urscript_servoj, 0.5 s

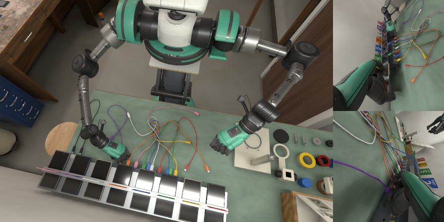R joints 56 45 -59 79 99 -51 -96, 590 -166 36, 50 9 -86, -15 99 1, 4, tips 17 33 106, 18 60 107, 6 45 62, -10 43 56, -22 42 50. L joints 93 84 -81 118 97 -53 -40, 483 281 230, 33 15 -93, -42 91 0, 14, tips 17 -26 106, 17 -68 108, 6 -44 75, -10 -40 66, -21 -39 60. Torso joints 264. Base. Camera 672 90 909, -41 -9 -91, -20 98 0
servoj([0.9785, 0.7926, -1.0367, 1.3822, 1.7310, -0.8818, -1.6730]) # right
rq_move(243) # right
set_thumb([0.017, 0.033, 0.106]) # right
set_index([0.018, 0.060, 0.107]) # right
set_middle([0.006, 0.045, 0.062]) # right
set_ring([-0.010, 0.043, 0.056]) # right
set_little([-0.022, 0.042, 0.050]) # right
servoj([1.6202, 1.4694, -1.4146, 2.0575, 1.6919, -0.9325, -0.6934]) # left
rq_move(217) # left
set_thumb([0.017, -0.026, 0.106]) # left
set_index([0.017, -0.068, 0.108]) # left
set_middle([0.006, -0.044, 0.075]) # left
set_ring([-0.010, -0.040, 0.066]) # left
set_little([-0.021, -0.039, 0.060]) # left
set_torso([0.264])
set_base([0.000, 0.000, 0.0000])

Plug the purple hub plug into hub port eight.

servoj([0.9891, 0.7697, -1.0338, 1.3445, 1.7341, -0.8929, -1.6881]) # right
rq_move(255) # right
set_thumb([0.018, 0.039, 0.103]) # right
set_index([0.019, 0.056, 0.104]) # right
servoj([1.6198, 1.4674, -1.4150, 2.0550, 1.6920, -0.9325, -0.6940]) # left
rq_move(215) # left
set_index([0.018, -0.068, 0.107]) # left
set_middle([0.006, -0.044, 0.074]) # left
set_little([-0.022, -0.039, 0.059]) # left
set_base([0.000, 0.000, 0.0001])
